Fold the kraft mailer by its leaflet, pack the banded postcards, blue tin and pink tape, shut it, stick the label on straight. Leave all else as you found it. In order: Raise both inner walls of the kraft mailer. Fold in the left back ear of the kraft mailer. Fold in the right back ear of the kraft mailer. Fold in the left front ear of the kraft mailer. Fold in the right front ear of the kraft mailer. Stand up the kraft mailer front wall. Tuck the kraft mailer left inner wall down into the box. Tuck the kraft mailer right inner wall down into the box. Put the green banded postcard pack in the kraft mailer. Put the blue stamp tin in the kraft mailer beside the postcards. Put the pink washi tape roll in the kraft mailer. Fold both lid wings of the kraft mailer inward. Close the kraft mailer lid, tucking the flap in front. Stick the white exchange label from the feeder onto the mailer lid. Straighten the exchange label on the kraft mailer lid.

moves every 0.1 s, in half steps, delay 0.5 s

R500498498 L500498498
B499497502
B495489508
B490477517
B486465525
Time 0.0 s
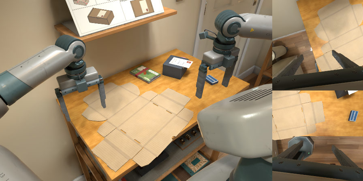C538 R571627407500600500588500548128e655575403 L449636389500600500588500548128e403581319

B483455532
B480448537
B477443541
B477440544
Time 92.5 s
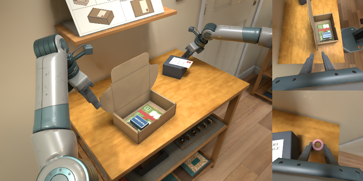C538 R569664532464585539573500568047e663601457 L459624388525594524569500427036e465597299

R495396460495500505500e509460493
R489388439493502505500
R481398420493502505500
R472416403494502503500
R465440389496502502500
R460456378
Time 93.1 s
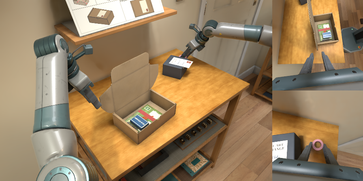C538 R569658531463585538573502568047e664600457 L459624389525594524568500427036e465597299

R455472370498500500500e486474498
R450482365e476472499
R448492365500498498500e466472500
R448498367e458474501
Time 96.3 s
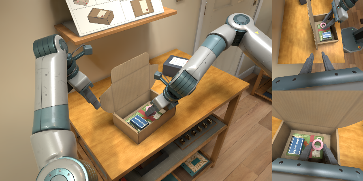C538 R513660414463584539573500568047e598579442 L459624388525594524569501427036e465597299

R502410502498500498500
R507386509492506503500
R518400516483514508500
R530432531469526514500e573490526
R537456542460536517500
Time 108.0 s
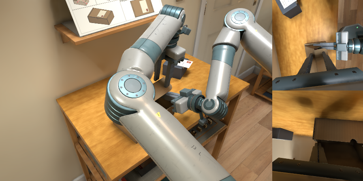C538 R523644425439533572423495437002e596573439 L522622416493600507569510428043e495572334

R519492474489500491500
R539486453480500480500e526460497
R553482435466500468500e548440496
R561488436459498457482e573430502
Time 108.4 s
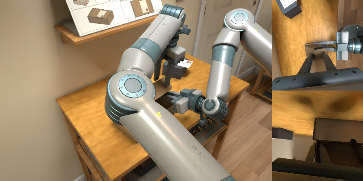C538 R523644425439532572423495437018e595574439 L522622416493599507569510428043e495572334

R563496472458484455500e632446527
R564504517465466456500e688478555
R552508552476448469500e720526573
R520510570493432495500e722582577
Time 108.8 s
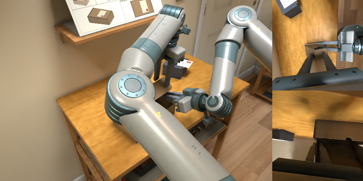C538 R527642421441542569422496437018e597571438 L522622416493600507569510428043e495572334

R485512576506422515500e707616564
R459514577515416524500e670612541
R448512571517420522500
R454506554514438514500
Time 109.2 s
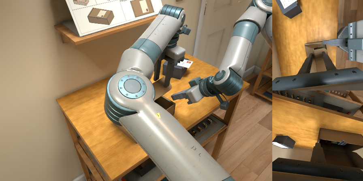C538 R537642418450570551430501429000e616561442 L522622416493599508569510428043e495572334

R464504536509456507500
R473502523504468502500
R476504517502472500500e485468492
R478502517502474500500e479458488
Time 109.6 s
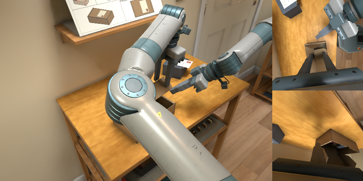C538 R535645431429566524469501405000e652576453 L522622416493599507569510428043e495572334

R480502516502474500500e470456487
R478500521504476500500e471472493
R474498521504476502500e472498503
R474500517504476502500e478534515
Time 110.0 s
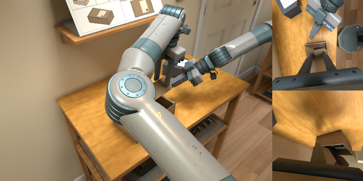C538 R529646438422562505497504400000e661580453 L522622416493599507569510428043e495572334

R473502513502474500500e485564524
R475502511502474500500
R477502511502474500500
R477502511502474500500
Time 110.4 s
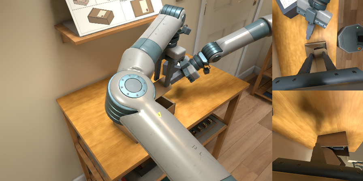C538 R525647442422562494512505401000e657574451 L522622416493599508569510428043e495572334

R473502513504470500500
R455506515504458500500
R435510512504448500500
R419516475502454502500
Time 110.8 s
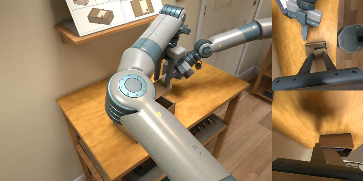C538 R520647445424563483527507404000e654581455 L522622416493599507569510428043e495572334

R412518436502470502500
R433514413
R458508416 L502502496
R483502444 L503518494
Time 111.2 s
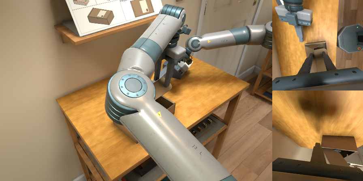C538 R514648448430564469546508412000e648593458 L522622416493599508569510428043e495572334

R495500470 L503538494502500504500
L502550498509500509500
L500552500518500518500
L504548496527500527500e477500475
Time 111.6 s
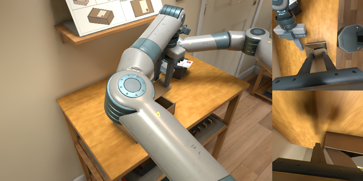C538 R501652438436564457561509421000e629600457 L522622416493600507569510428043e495572334

L507542491534500532500
L509538489536500532500
L507536489534500530500
L507536489530500529497
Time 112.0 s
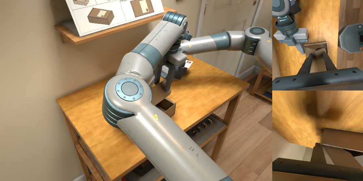C538 R499651433436564458561509421000e627598457 L523628415490599510569514429044e493574333

L507534489525500525510
L507534489520500520500
L507530489514500513500
L507520489498500498490
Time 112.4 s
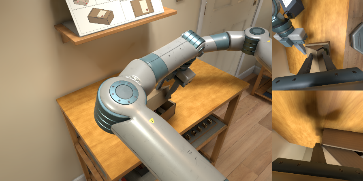C538 R499652433436564457561509421000e627599457 L524635414473592529564540434044e490573329

L507512489482500482500
R500498498 L509506489470500471500e492514497
R505494505 L509506489466500468500e492518501
R523478540 L511510489466500468500
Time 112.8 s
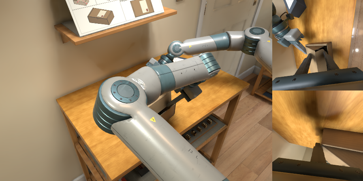C538 R499652433436564457561509421000e627599457 L525641413460581542557558442054e490572329

R547462579502500502500 L511516489468500467500
R576458598508502503500 L511522489470500469497
R597466591519502504500 L509524491475500475500
R612478576533504506500e615476501 L507524491484500484500
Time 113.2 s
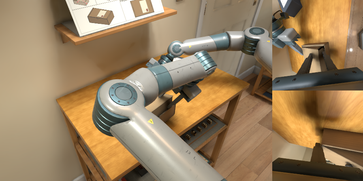C538 R499652433436564458561509421000e627599457 L527643411468589533562546436046e489574329

R620488562545506507534 L505522493
R625494554553506508500 L505516493
R627498552557506507500
R625500552557506507500 L504500496498502498503
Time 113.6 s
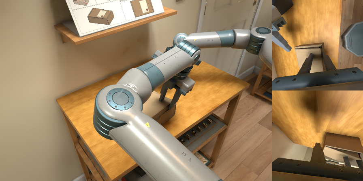C538 R508647446435564460560512421000e634599458 L528646410485598515568521430042e488579330

R623500552557508507500 L496482498498500498460
R623498554557508505500 L465464510497488494460
R621496556557506505500 L426450525495476493470e504486498
R616496565557506503500 L398448536493468489500e509490507
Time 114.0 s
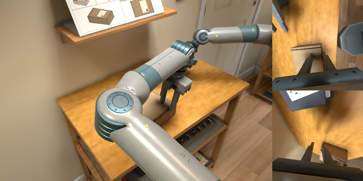C538 R529645458430569480557536426034e657595457 L529648409490599511569515429042e488582331

R609500574559506503500 L388450541491468489500e516496514
R601506587559508503500 L388450543493466489500e525498527
R591510588557508503500 L396454538493468489500e535498538
R562508563538504502500 L429466526495478493500
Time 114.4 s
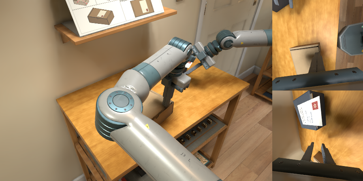C538 R551645468427568508551562440034e682597452 L526645410491599509572512432000e488582331

R530502531520502502500 L463482510
hold
hold
hold
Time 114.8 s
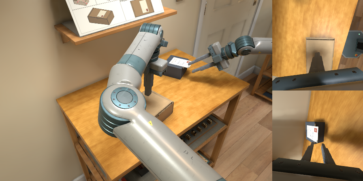C538 R570646482426558534547581464034e702606443 L506636418498600502585503447000e490580333

hold
hold
L502498498
L502498500
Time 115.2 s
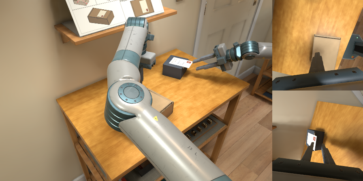C538 R576647488426552542546585474034e709611439 L500634420501600500588499453000e493580336

hold
L502498498
hold
hold
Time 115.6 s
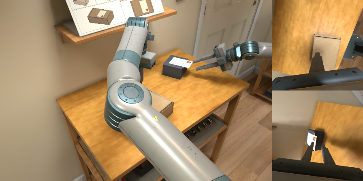C538 R576647488426553542546585474034e708611439 L500633420500600500588500453000e493580336

R481496506
R463496514
R456494519500502498500
R462494517
R477494509
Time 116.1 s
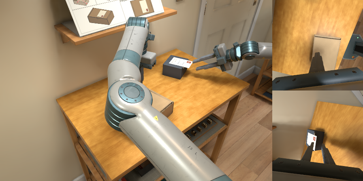C538 R576647488426553542546585474034e708611439 L500633421500600500588500453000e493580336

R492494503502500500466
R500490498
R502486498
R500488498
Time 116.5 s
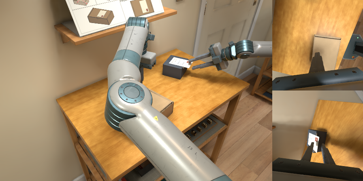C538 R570647491426553542546585473034e704608442 L500634421500600500588500453000e493580336

R500492498
hold
hold
hold
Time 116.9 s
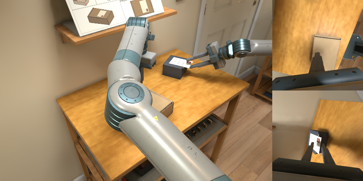C538 R568646492427553542546585474034e701607444 L500633421500600500588500453000e493580336

hold
hold
R508470483 L500498498500486500500
R508438469 L500498498500472500500
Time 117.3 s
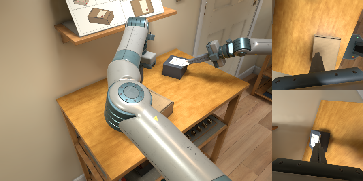C538 R568644492426552543546585474000e701607444 L500633421500600500588500453000e493580336

R497414438e494476501 L500498496500464500500
R472418417e475460511 L499496494500462502500
R444442398500504498500 L497498494500462500500
R425466390500508498500 L496500496500460500500
R414484383500512500500 L498500496502460500500
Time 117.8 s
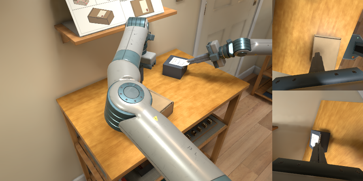C538 R568643492426552543545585474000e701607444 L500634421500600500589500454000e493580336

R410494382500512502500 L498500496502462500500
R409498380500512502500e350434540 L500500496500462500500
R408498382498512500500e330430530 L500500496500462500500
R408498382500512500500e313428518 L500500498500462500500
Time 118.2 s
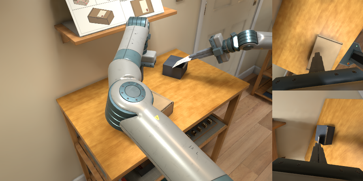C538 R565630479427553543546585474000e698601445 L500633421500600500597500475000e494580336

R408498382500512500500e303436505 L498498496500462500500
R409498380500514502500e293442488 L498498496500462500500
R410500382500514502500e291448470 L500498496500462500500
R410502382500514500500e293458454 L500500498502462500500
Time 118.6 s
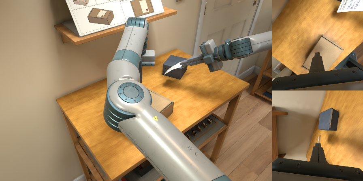C538 R549629459430553548544585470000e677591452 L499634420500600500600500499000e493579336

R410506384500510500500e306470440 L500498496502462500500
R414516387500508500500e323486436 L500500496500462500500
R426526398e347502435 L500498496500462500500
R454542419 L500498498500462500500
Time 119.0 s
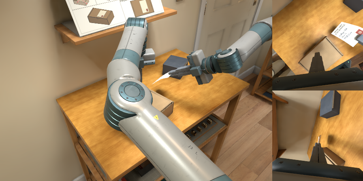C538 R533629439434553554542585467000e643578454 L499634420500600500597500523000e494579336

R483554442 L500498498500462500500
R508560461 L500498498500462500500e504498500
R517562474 L500500498500464500500
R514542484 L500498498500474500500
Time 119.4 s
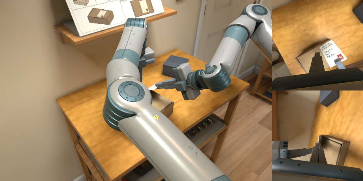C538 R517630419438553558539585464000e609571444 L498634420500600500589500545000e493578336

R507520491
hold
hold
hold
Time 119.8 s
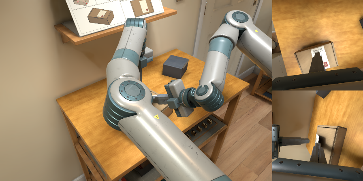C538 R512639407439553559538585464000e592576437 L498634420500600500577500564000e494578336

R505500493 L502518496
R507500491 L502540496502498500500
R507500489 L502556496
R507500489 L504554496500498500500e490524499
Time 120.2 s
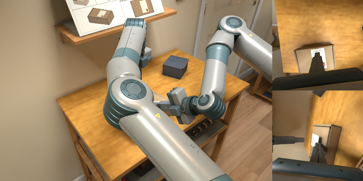C538 R513644406439552559538585464000e589579437 L498634420500600500569500573000e494577336

L504538496500498500500e494518503
hold
hold
R502500498 L502498498
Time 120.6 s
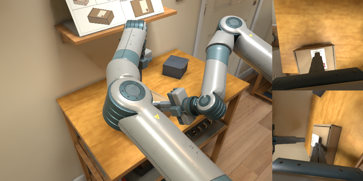C538 R514644405438552559538585464000e589579437 L498637420500600500569500573000e493579335

hold
hold
L502502496500502500500
L502508496
